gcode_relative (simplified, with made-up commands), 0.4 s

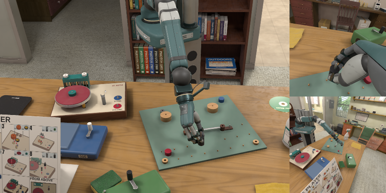R 206 783 84, -35 39 -85, 74 67 0, 18, tips 15 30 125, 24 63 125, 6 63 125. Base. Camera 680 1598 924, -26 -78 -57, -93 36 -6

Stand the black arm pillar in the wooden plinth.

G91 G1 X38.3 Y-85.6 Z7.4 A-0.1 B0.1 C-4.2 S2.7
M100 (thumb) 0.4 1.3 -0.1
M100 (middle) 0.3 -1.2 -0.2
